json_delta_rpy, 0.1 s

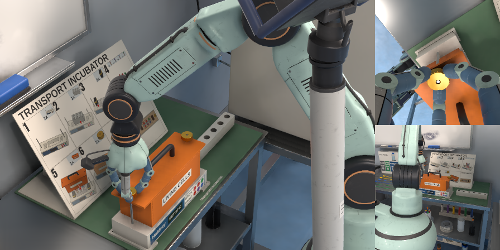R 382 250 940, 0 0 -100, 62 -78 0, 21, tips 0 -18 146, 18 6 146, -14 11 146. Base. Camera -389 910 1884, 54 -59 -60, -74 -67 0

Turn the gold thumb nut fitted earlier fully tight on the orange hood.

{"arm": {"position": {"x": 0.5, "y": -0.7, "z": -0.1}, "rotation": {"roll": 0.0, "pitch": 0.0, "yaw": -1.8}, "grip": 0.04}}
